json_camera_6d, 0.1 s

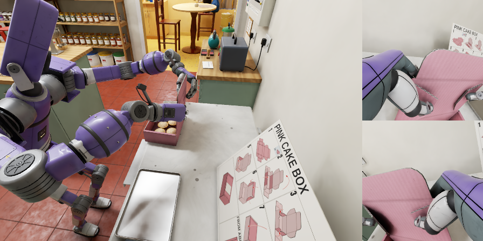R -5 -46 729, 18 -6 98, 98 8 -17, 3, tips 13 31 123, 20 49 125, 5 48 125, -12 47 121. L 19 -121 822, -18 95 -25, -97 -14 18, 24, tips 13 -20 124, 21 -60 126, 4 -58 126, -12 -62 122. Base. Camera 593, 0 -78 -63
{"right": {"position": [-0.005, -0.046, 0.729], "rotation": [0.073, -0.995, -0.074, 0.981, 0.085, -0.174], "gripper": 0.003, "thumb": [0.013, 0.031, 0.123], "index": [0.020, 0.049, 0.125], "middle": [0.005, 0.048, 0.125], "ring": [-0.012, 0.047, 0.121]}, "left": {"position": [0.019, -0.121, 0.822], "rotation": [-0.135, -0.278, -0.951, -0.974, -0.141, 0.179], "gripper": 0.024, "thumb": [0.013, -0.020, 0.124], "index": [0.021, -0.060, 0.126], "middle": [0.004, -0.058, 0.126], "ring": [-0.012, -0.062, 0.122]}, "base": [0.000, 0.000, 0.000]}

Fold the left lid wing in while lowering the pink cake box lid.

{"right": {"position": [-0.005, -0.046, 0.730], "rotation": [0.072, -0.995, -0.074, 0.981, 0.084, -0.174], "gripper": 0.000, "thumb": [0.013, 0.058, 0.112], "index": [0.019, 0.033, 0.117], "middle": [0.005, 0.038, 0.119], "ring": [-0.012, 0.045, 0.120]}, "left": {"position": [0.021, -0.119, 0.820], "rotation": [-0.133, -0.278, -0.951, -0.974, -0.139, 0.177], "gripper": 0.018, "thumb": [0.015, -0.022, 0.124], "index": [0.021, -0.054, 0.126], "middle": [0.004, -0.052, 0.126], "ring": [-0.012, -0.057, 0.122]}, "base": [0.000, 0.000, 0.000]}
